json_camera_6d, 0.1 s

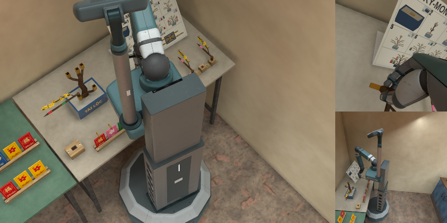R -151 -223 2403, -1 73 69, -13 -68 72, 8, tips 15 34 124, 21 58 125, 4 55 126. Base. Camera 2172, -1 -48 -88
{"arm": {"position": [-0.151, -0.223, 2.403], "rotation": [-0.992, 0.076, -0.100, -0.125, -0.682, 0.720], "gripper": 0.008, "thumb": [0.015, 0.034, 0.124], "index": [0.021, 0.058, 0.125], "middle": [0.004, 0.055, 0.126]}, "base": [0.000, 0.000, 0.000]}

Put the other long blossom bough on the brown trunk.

{"arm": {"position": [-0.174, -0.216, 2.391], "rotation": [-0.943, 0.284, -0.173, -0.328, -0.713, 0.620], "gripper": 0.000, "thumb": [0.016, 0.048, 0.120], "index": [0.020, 0.052, 0.122], "middle": [0.005, 0.049, 0.123]}, "base": [0.000, 0.000, 0.001]}
